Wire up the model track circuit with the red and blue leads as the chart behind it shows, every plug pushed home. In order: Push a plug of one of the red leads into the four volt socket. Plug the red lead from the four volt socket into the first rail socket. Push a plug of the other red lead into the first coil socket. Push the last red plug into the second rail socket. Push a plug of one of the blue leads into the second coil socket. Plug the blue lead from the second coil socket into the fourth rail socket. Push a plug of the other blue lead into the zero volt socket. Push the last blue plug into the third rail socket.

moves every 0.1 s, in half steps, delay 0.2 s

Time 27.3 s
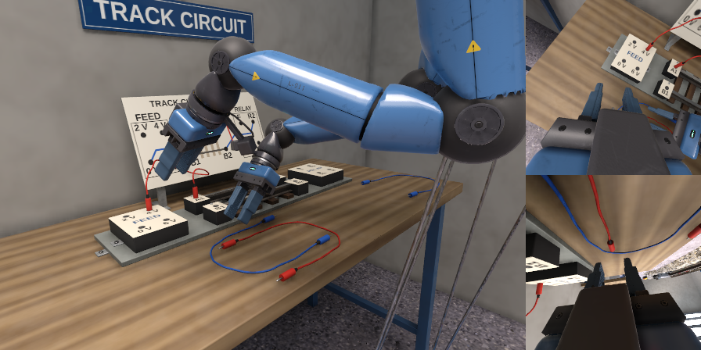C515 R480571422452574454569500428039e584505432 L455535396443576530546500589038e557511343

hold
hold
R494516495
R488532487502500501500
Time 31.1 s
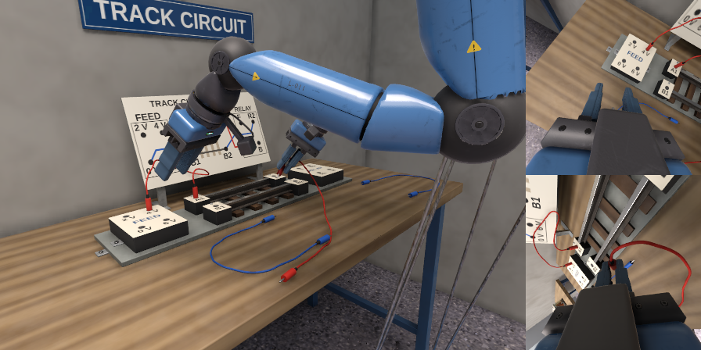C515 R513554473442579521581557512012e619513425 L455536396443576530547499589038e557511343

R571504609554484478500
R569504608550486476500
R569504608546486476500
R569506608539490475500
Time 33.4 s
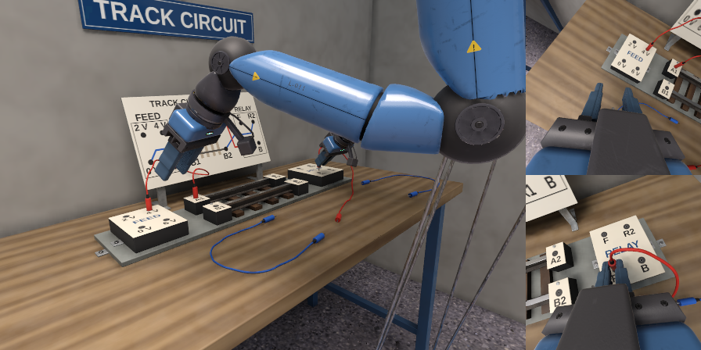C515 R546565528460567563584500554012e617512428 L455536396443576530546500589038e557511343

R498508504
R499510502
R501514498
R501520498
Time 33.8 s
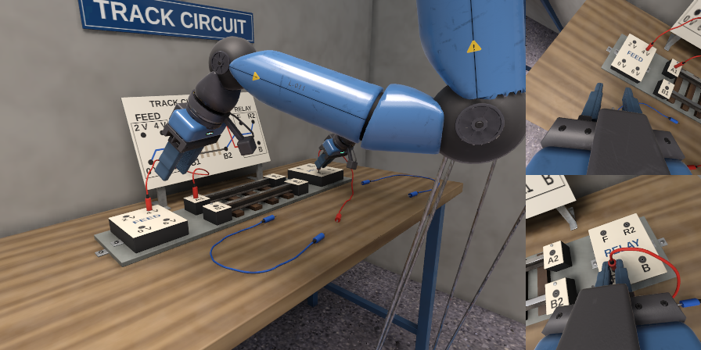C515 R546567529460567563584500554012e617512429 L455536396443576530546500589038e557510343

R501524498
R500524500
R500530500
R500530500
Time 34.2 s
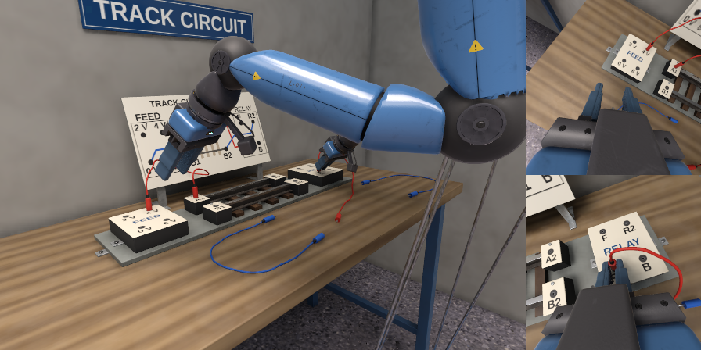C515 R546568529460566564584500554012e617512429 L455535396443576530546499589038e557510343

hold
hold
hold
R500510500
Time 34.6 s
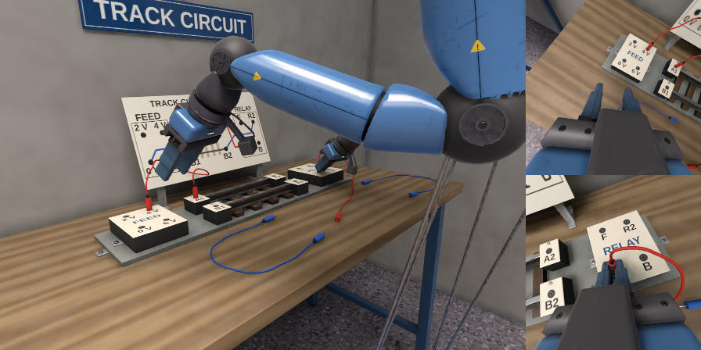C515 R546569529459565564584500553012e616512429 L455535396443576530546499589038e557510343

R500500500495500497526
R500496500
hold
hold
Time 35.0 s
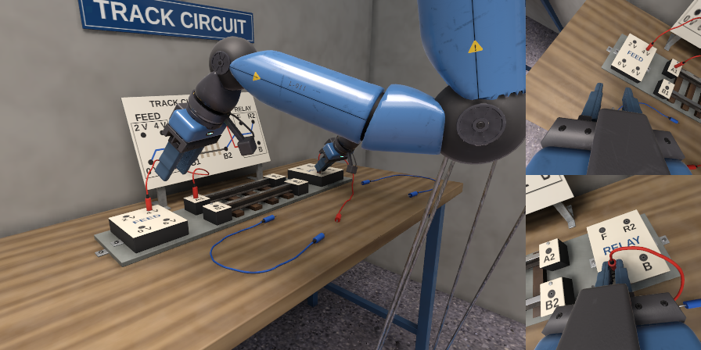C515 R546569529460567563585500553014e616512429 L455536396443576530546500589038e557511343

hold
hold
hold
hold
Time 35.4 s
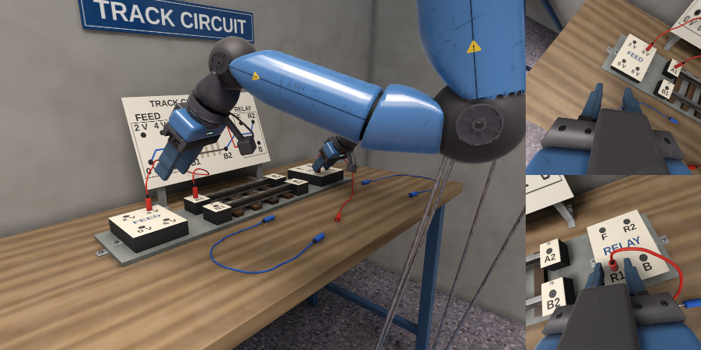C515 R546569528460567563584500553038e616512429 L455535396443576530546499589038e557511343

hold
R508486488
R514468476497500501500
R519452458487506504500
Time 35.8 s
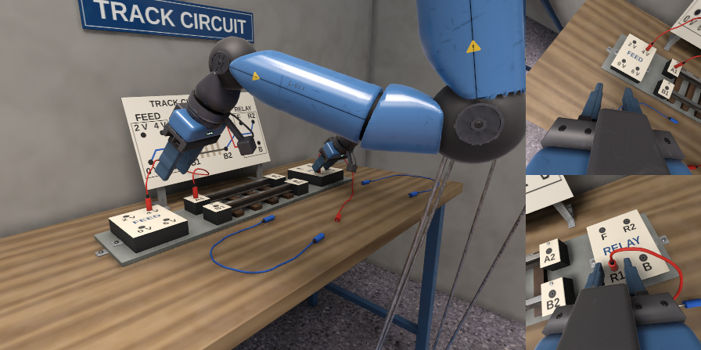C515 R546569528460567563584500553038e617512428 L455536396443576530546500589038e557511343

R521440439472512506500
R513442415454520511500
R504454399438528512500
R497468394428530509500
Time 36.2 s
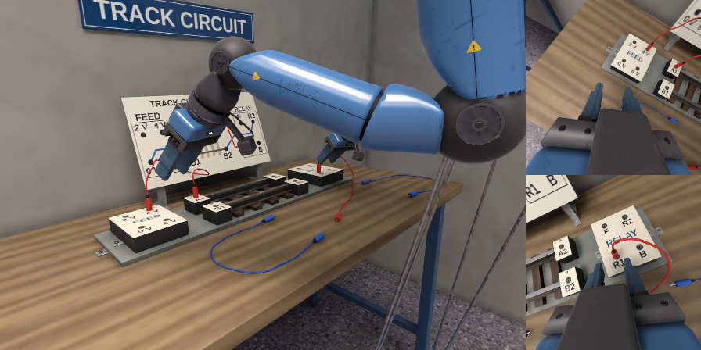C515 R551557517461574554588511547038e622512421 L455536396443576530546500589038e557511343

R493480394423530506500
R492490395420530503500
R492496395420528498500
R494512396419526491500
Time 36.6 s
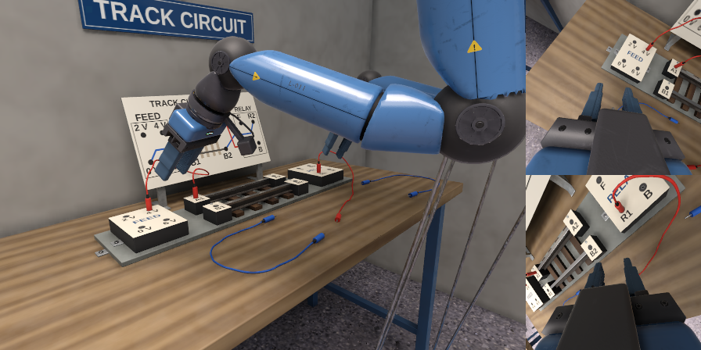C515 R550551493464592517593534513038e620513424 L455536396443576530546500589038e557511343

R495530399419522487500
R495548408426516483500
R494562419434512480500
R494564436448508483500
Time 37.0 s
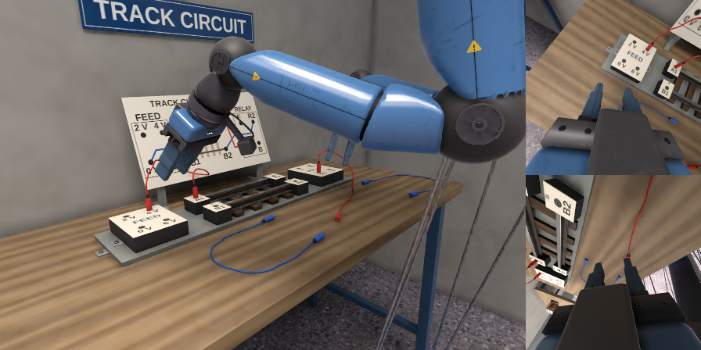C515 R548555471470590468594524477038e616512429 L455536396443576530546500589038e557511343

R498556454463502488500
R500540469479500494500
R500524482491500496500
R500512491496500498500
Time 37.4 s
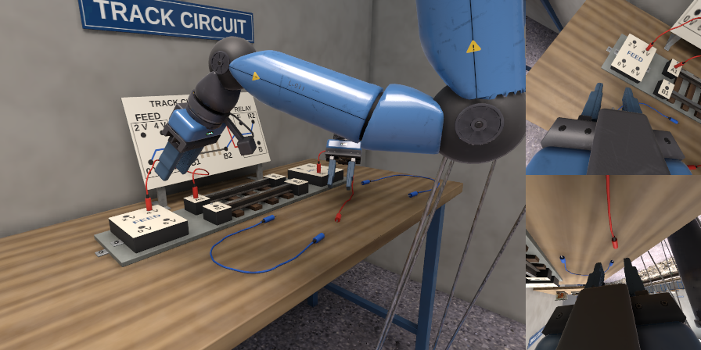C515 R548568458477576439595503468038e612512434 L455536396443576530546500589038e557511343

hold
hold
hold
R497516492
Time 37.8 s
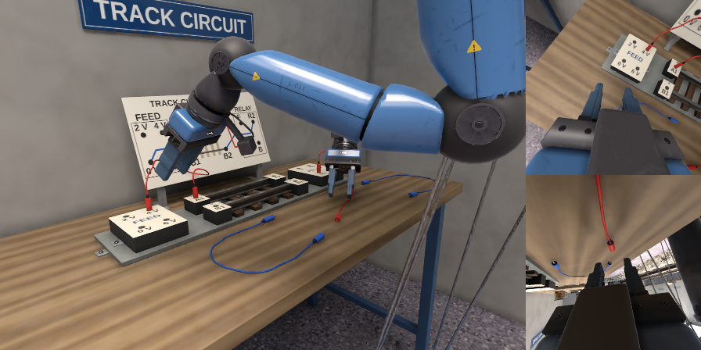C515 R547571456478574437595501468038e612512434 L455536396443576530546500589038e557511343

R495534484501502498500
R495542479499502497500
R494544481
R496538487
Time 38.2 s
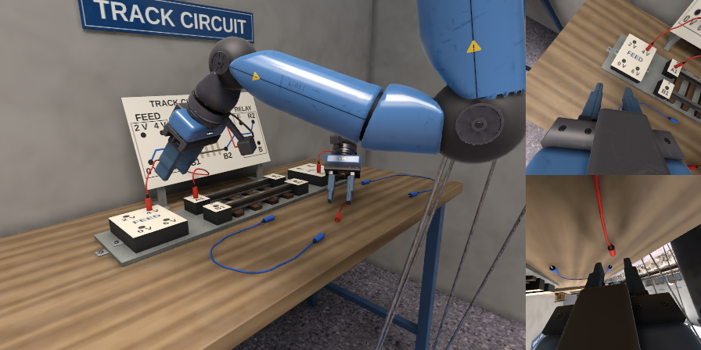C515 R546577453478574437594499467038e611512434 L455536396443576530546500589038e557511343

R497526492
R499512497
hold
hold
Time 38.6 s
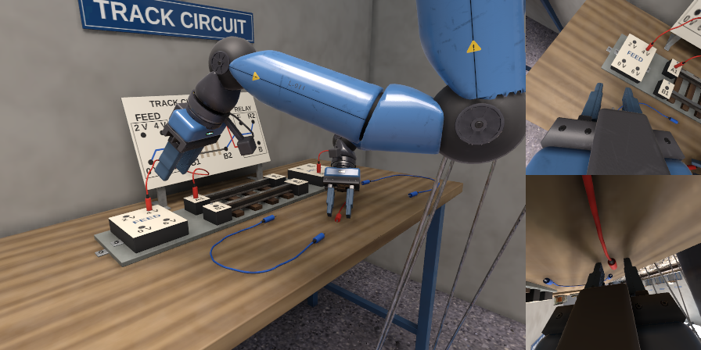C515 R546583451478574437594499467038e610512434 L455536396443576530546500589038e557511343

R500500500500502500462
hold
hold
hold
hold
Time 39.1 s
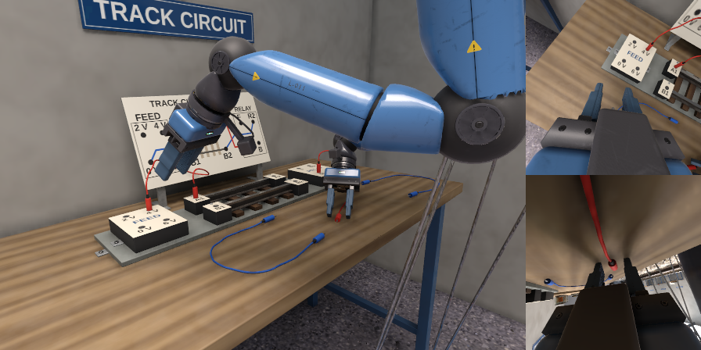C515 R546583451478574437594499466030e611512434 L455536396443576530546500589038e557511343

hold
hold
hold
R499478502504498502500
R496454509510496503500
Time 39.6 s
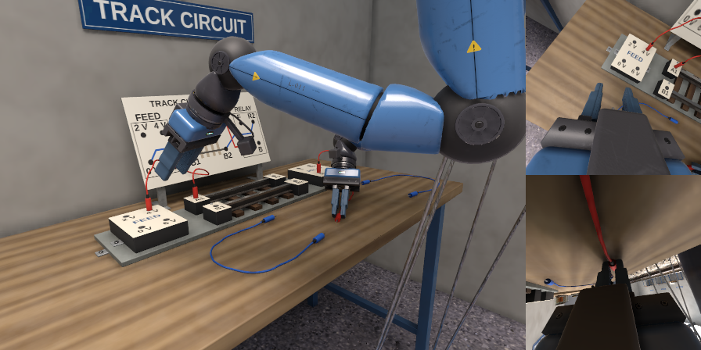C515 R546583451478574437594499466012e611512434 L455536396443576530546500589038e557511343

R483442530521494506500
R469436554533490510500
R455438576548484515500
R447446592561478517500
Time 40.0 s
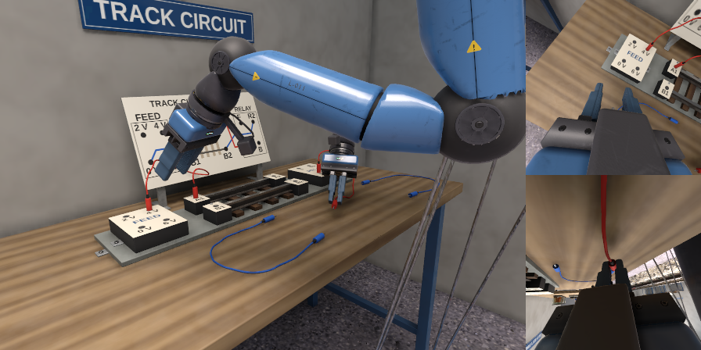C515 R542571458477583449595509472012e612512432 L455536396443576530546500589038e557511343

R445454598568472516500
R447458597572470516500
R450460596572466516500
R451460594574464512500
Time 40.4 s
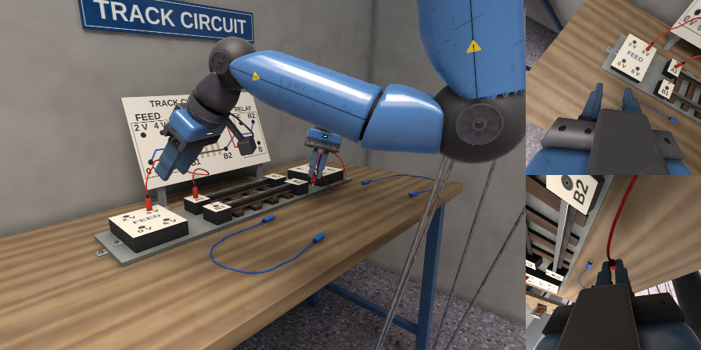C515 R530560479472595490596529502012e608511434 L455536396443576530546500589038e557511343

R450460596575462511500
R446460598574462508500
R443466606570464504500
R443478606564466503500
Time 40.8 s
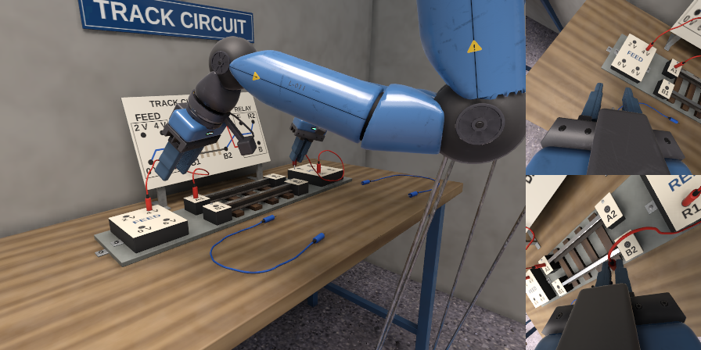C515 R519551501461586532587523544012e606511435 L455536396443576530546500589038e557511343

R451512589553472502500
R465546565538480501500
R479554537520490501500
R490546515
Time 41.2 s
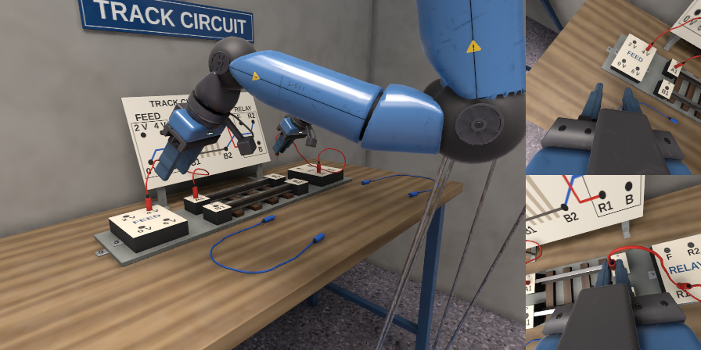C515 R508553520451568554575501567012e600509440 L455536396443576530546500589038e557511343

R498536504
R502522501
R502512501
R500506500
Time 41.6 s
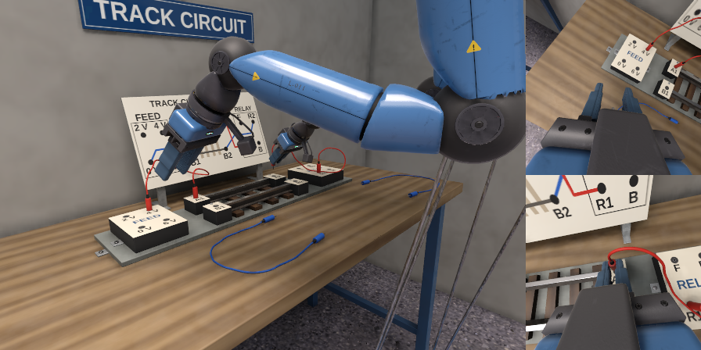C515 R506560522450567555574500568012e598508441 L455536396443576530546500589038e557511343

hold
hold
hold
R500504500
R502508501
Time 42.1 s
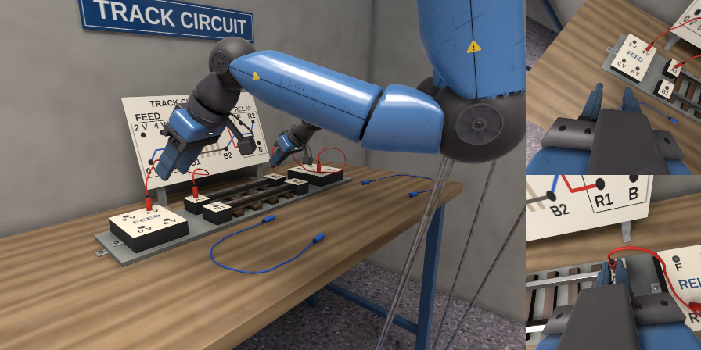C515 R506561522450567555574500567012e598508442 L455536396443576530546500589038e557511343

R502518501
R500526500
R497520501
R497512501
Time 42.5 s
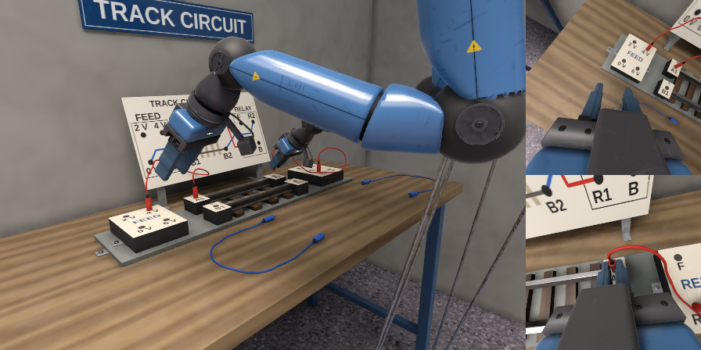C515 R506565523450567555574500567012e597508442 L455536396443576530546500589038e557511343

R500510500
R501514498
R501520498
R500522500
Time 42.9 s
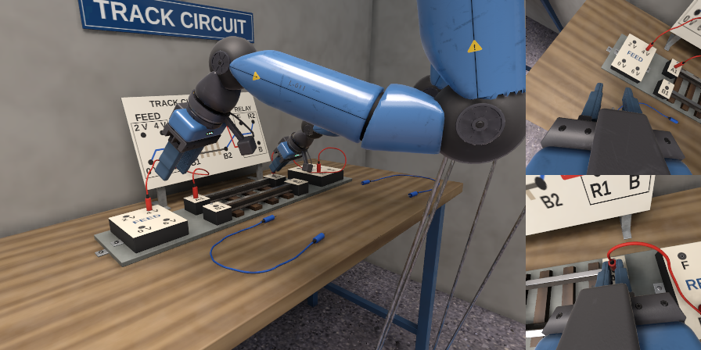C515 R506567523450566555574500567012e596508443 L455535396443576530546500589038e557510343

R502528501
R502530501
R502528501
hold
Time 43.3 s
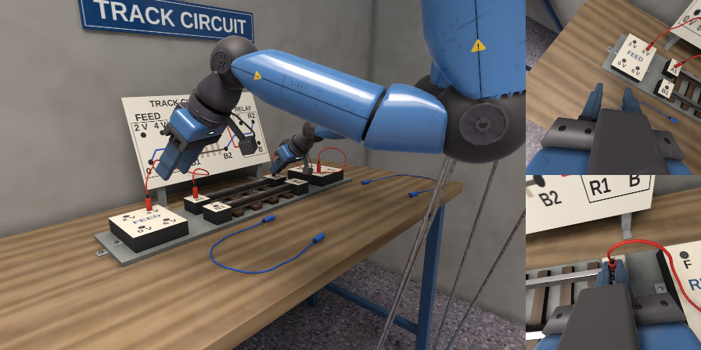C515 R506569523449565556574500567012e596507443 L455535396443576530546499589038e557510343

hold
R500510500
R500500500496500496526
R500498500
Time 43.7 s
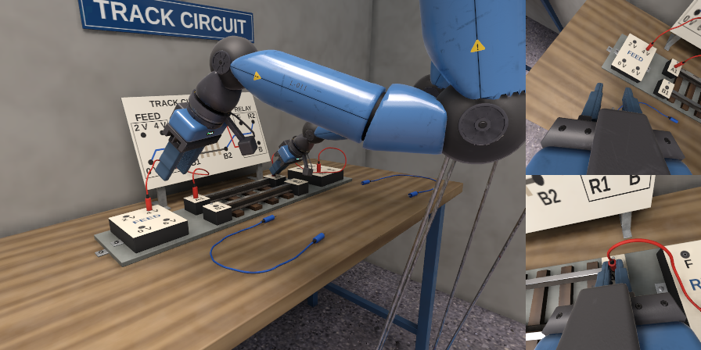C515 R506569523449565556574500567012e596507443 L455536396443576530546499589038e557511343

hold
R500496500
hold
R500500500
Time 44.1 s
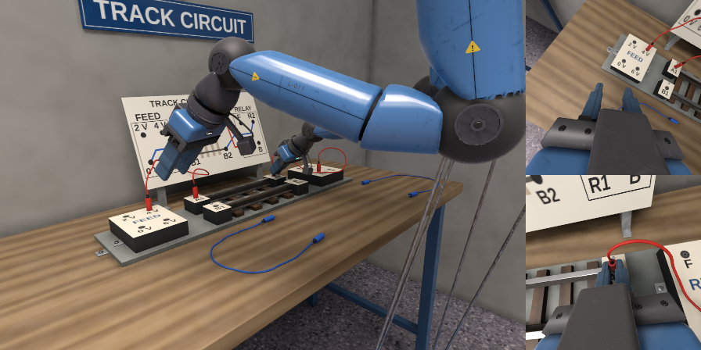C515 R506569523450566555574500568026e596508443 L455535396443576530546500589038e557511343

hold
hold
hold
hold
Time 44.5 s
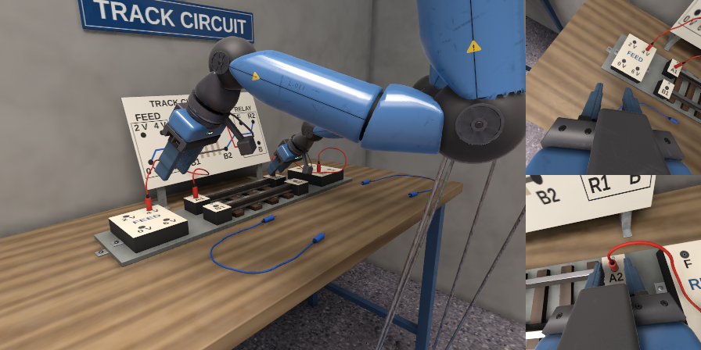C515 R506569523450567555574500567038e596507443 L455536396443576530546500589038e557511343

R510482489
R523466480498502499500
R550456476489510499500
R573448478479522498500
R597456490468536497500
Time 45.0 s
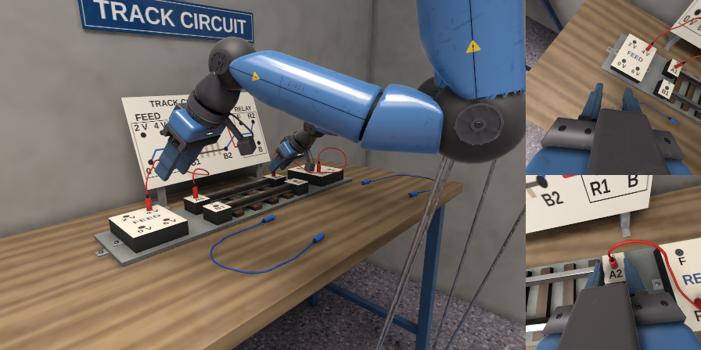C515 R510564520451568555575501566038e602510438 L455536396443576530546500589038e557511343

R612470504456548498500
R617482516447556498500
R614488523444560501500
R613490525440564504500
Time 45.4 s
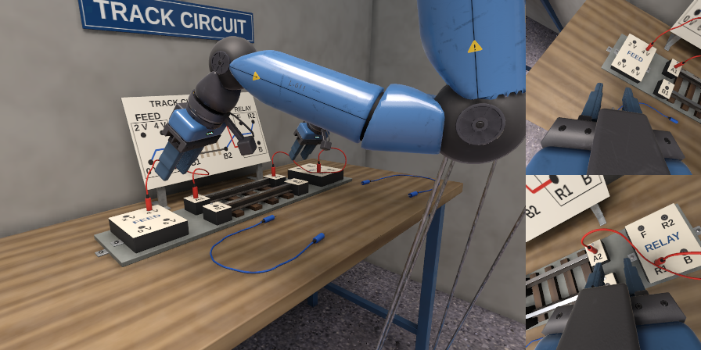C515 R532555518467583546591515539038e608511436 L455535396443576530546499589038e557511343

R614490526437564504500
R614488528436562506500
R614488528437562509500
R615492529439558510500
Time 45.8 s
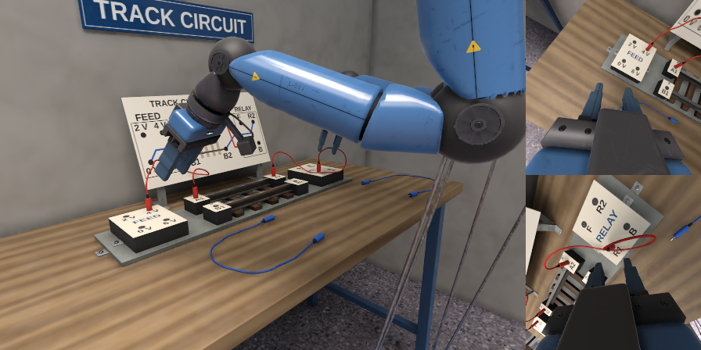C515 R557553524479596516596524484038e608509447 L455536396443576530547499589038e557511343

R615502529442552513500
R603530527448546514500
R584558524453540513500
R553572515465530512500
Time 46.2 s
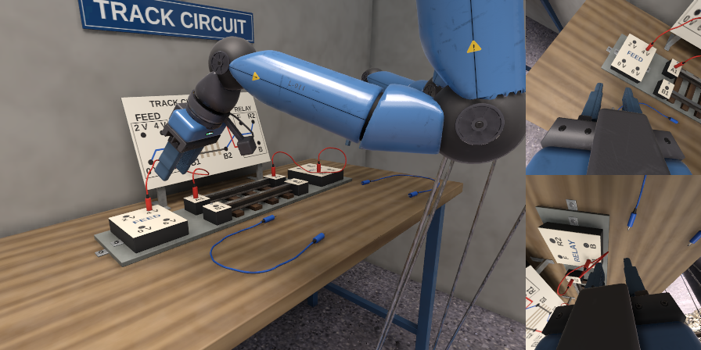C515 R582553530469593482577514437038e615504464 L455536396443576530547499589038e557511343

R523572507476520508500
R506556501487512504500
R500534500495506502500
R498516499497502501500
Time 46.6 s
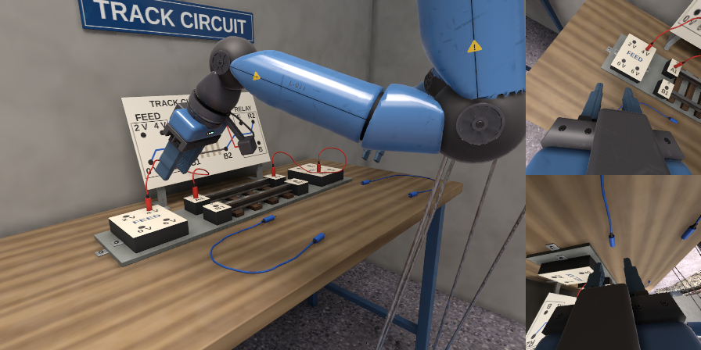C515 R592568533456584467561501421038e619497475 L455535396443576530546500589038e557511343

hold
hold
R494516495501502498500
R487534489501504498500
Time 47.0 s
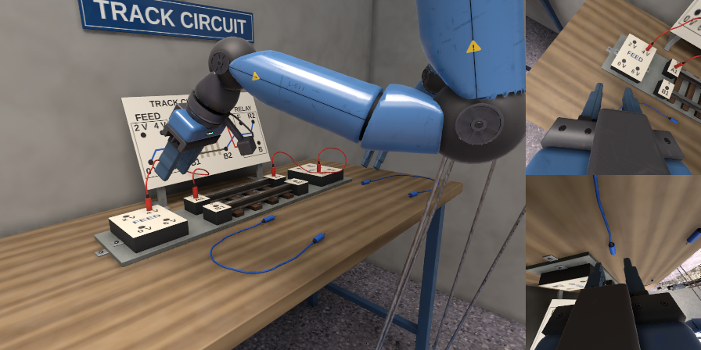C515 R592571533455583466560500420038e619496477 L455536396443576530546500589038e557511343

R484544487501504498500
R484546487501504498500
R488536492
R494524495
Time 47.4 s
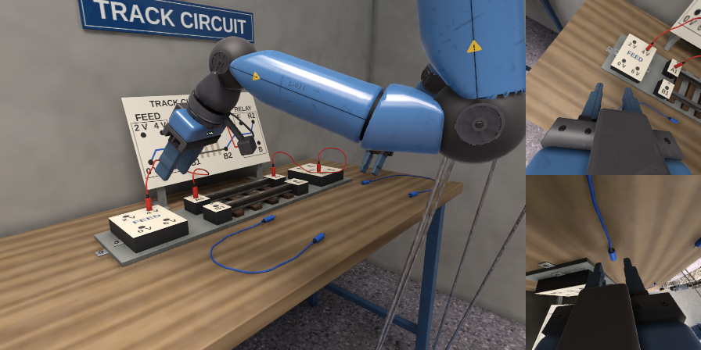C515 R589579531455583468558500418038e618495477 L455536396443576530546500589038e557511343

R498514499
hold
R500498500
R501498498500500500462
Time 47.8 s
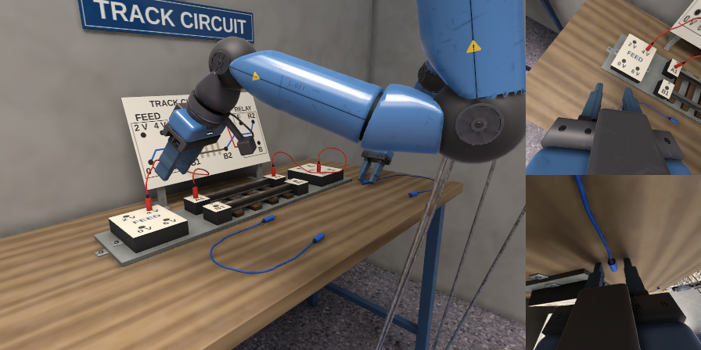C515 R588584530455583468557500418038e617494480 L455536396443576530546500589038e557511343

hold
R500500500
hold
hold
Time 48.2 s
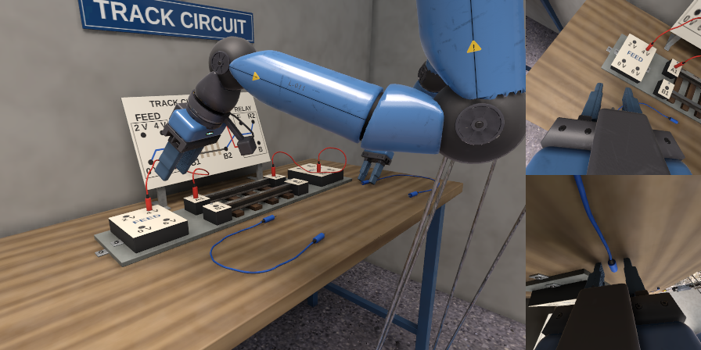C515 R588584530455583468557500418027e617494479 L455536396443576530546500589038e557511343

hold
hold
hold
R500480500504498502500
R500458500509494504500
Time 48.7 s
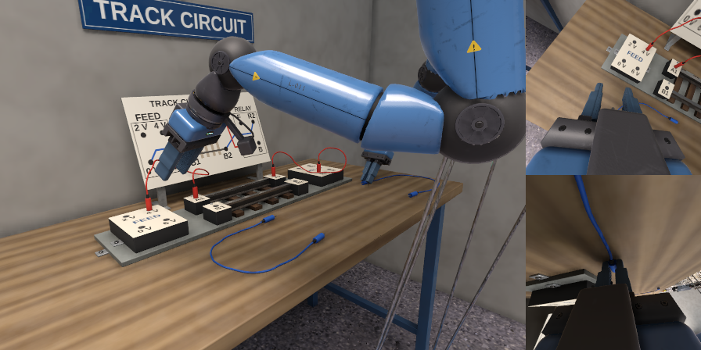C515 R588584530455583468557500418012e617494479 L455536396443576530546500589038e557511343

R502442496517484511500
R503428495526474515500
R500418496538466519500
R496412498547458521500
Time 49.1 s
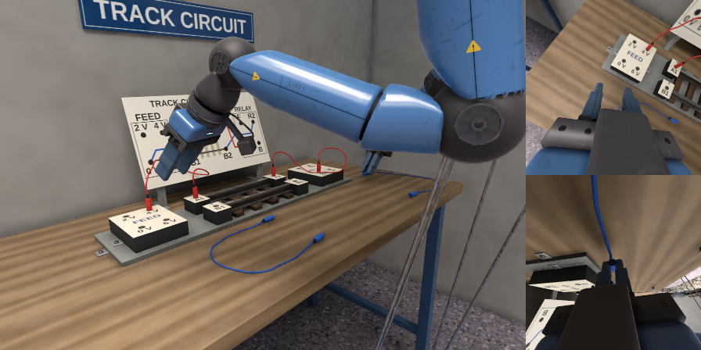C515 R588571530452584474566515426012e619502467 L455536396443576530546500589038e557511343

R489416504554454522500
R479424510556454521500
R464438518559452521500
R452452525561452517500
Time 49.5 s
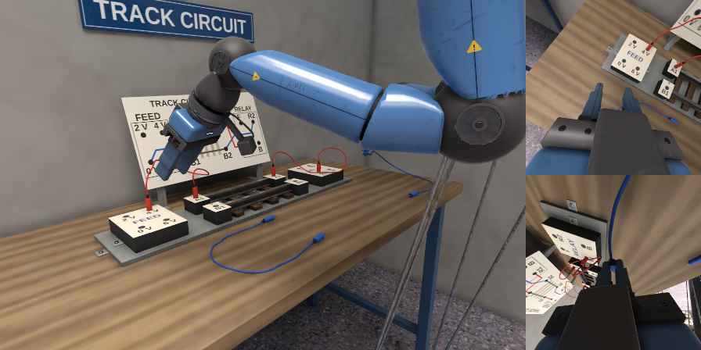C515 R587555530446584489579545458012e619506458 L455536396443576530546500589038e557511343

R445466530561456512500
R440478535562458511500
R435486537563458509500
R431490539566460506500
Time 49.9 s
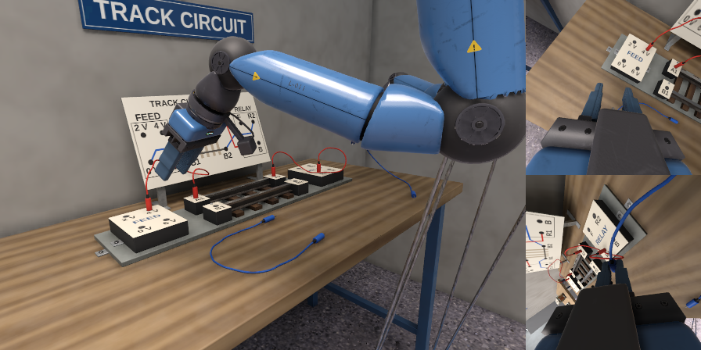C515 R574545537437577508577561520012e617508453 L455536396443576530546500589038e557511343

R429494543568462503500
R426496546567464500500
R420508549566466497500
R417530550567470495500
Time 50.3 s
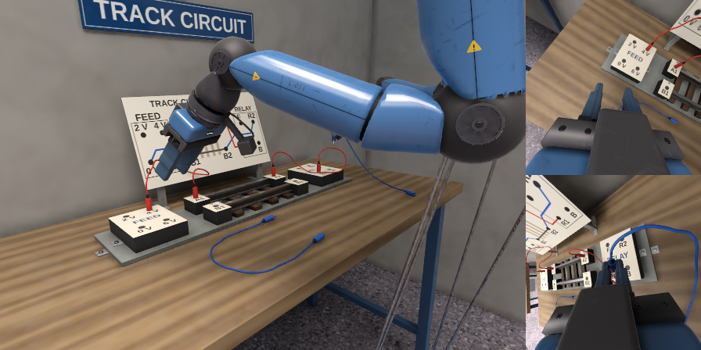C515 R558544547430567525562539568012e614508454 L455536396443576530546500589038e557511343

R432550542556476495500
R454564529540484496500
R477560515524492496500
R490548506
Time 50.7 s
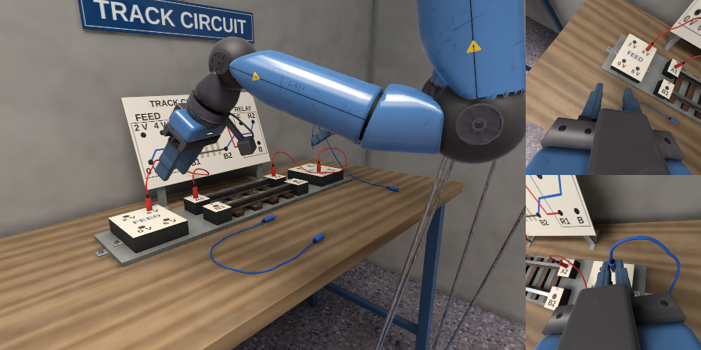C515 R543553556426556537547504588012e609505459 L455536396443576530546500589038e557511343

R497534501
R500520500
R500512500
R500506500
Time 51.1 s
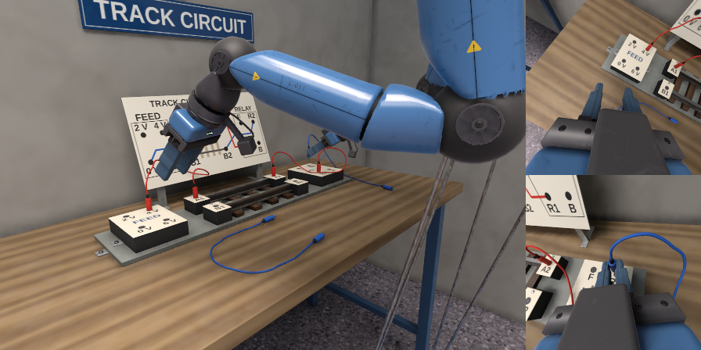C515 R541561557426555539546500589012e608504462 L455536396443576530546500589038e557511343

R500502500
R500500500
R500500500
hold
hold
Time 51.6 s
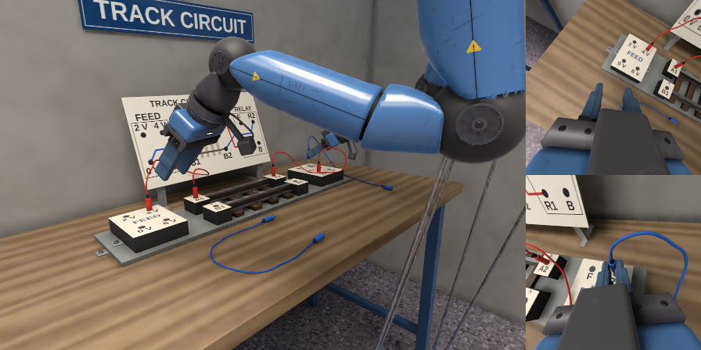C515 R541562557426556539547500589012e608504462 L455536396443576530546500589038e557511343

R500504500
R502508501
R503514499
R502518501
R499514502
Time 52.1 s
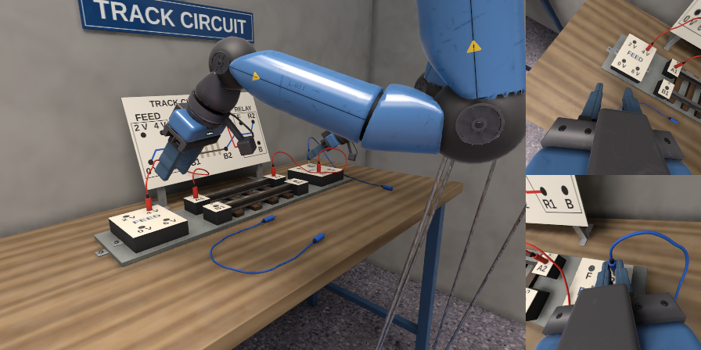C515 R541564557426556538546500589012e608503463 L455536396443576530546500589038e557511343

R497510501
R498512499
R500514500
R500518500
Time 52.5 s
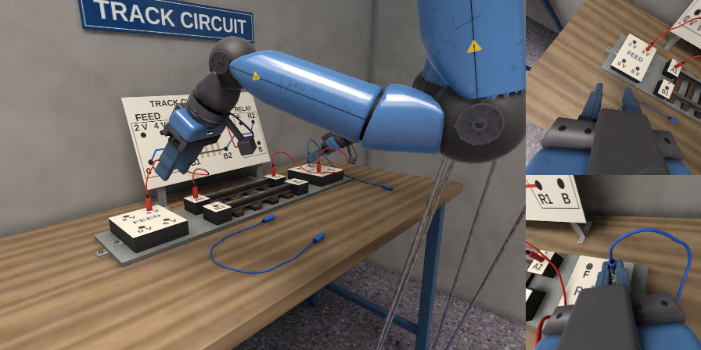C515 R541567557426555538546500589012e607502464 L455536396443576530546500589038e557510343

R500524500
R500524500
R500528500
R500528500
